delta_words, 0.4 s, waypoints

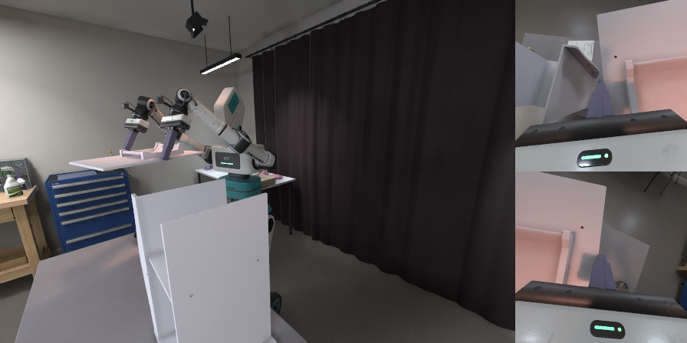R -618 112 987, -32 87 -38, -82 -5 57, 0. L -359 111 814, -22 87 -44, -85 5 53, 0. Base. Camera 703, -1 22 98, 100 3 0

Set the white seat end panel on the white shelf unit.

R right 22 up 4 near 11 tipnear 2 ccw 3 tipright 2 L left 17 up 5 away 15 tipaway 1 cw 3 tipleft 3 B481500517
